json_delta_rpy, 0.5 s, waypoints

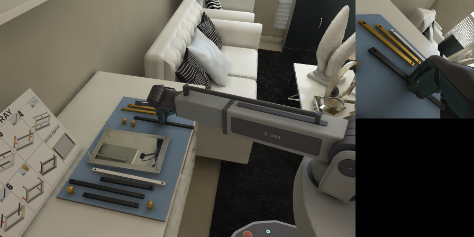R 664 -247 23, -3 1 -100, 9 -100 -2, 10, tips 15 35 122, 24 60 122, 6 60 122, -8 29 70, -17 31 62. Base. Camera 326 692 839, 22 -75 -63, -96 -29 2

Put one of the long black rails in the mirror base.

{"arm": {"position": {"x": 0.6, "y": 0.4, "z": 14.9}, "grip": 0.00, "thumb": {"thumb_x": 0.8, "thumb_y": 6.5, "thumb_z": -1.5}, "index": {"index_x": -0.4, "index_y": -2.8, "index_z": -0.7}, "middle": {"middle_x": -0.2, "middle_y": -3.5, "middle_z": -1.4}, "ring": {"ring_x": -0.1, "ring_y": 0.2, "ring_z": -2.1}, "little": {"little_x": 0.7, "little_y": 0.2, "little_z": 1.0}}, "base": {"forward": 0.1, "left": 0.0, "turn_left": 0.0}}
